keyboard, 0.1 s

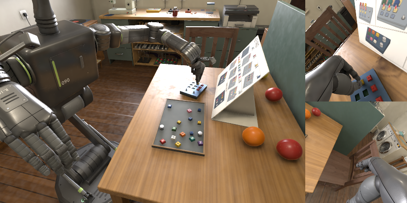R -208 271 228, 0 100 0, 87 0 -50, 96, tips 15 -12 123, 21 106 124, 4 106 125, -13 107 122, -28 104 102. L 237 513 876, 0 100 0, -57 0 -82, 0, tips 15 -40 125, 17 -54 126, 7 -44 74, -10 -40 66, -21 -39 59. Camera 560, -2 60 80, 100 4 0

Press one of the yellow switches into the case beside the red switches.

L> f4 w1 thumb 1 0 -1 little 0 0 -1
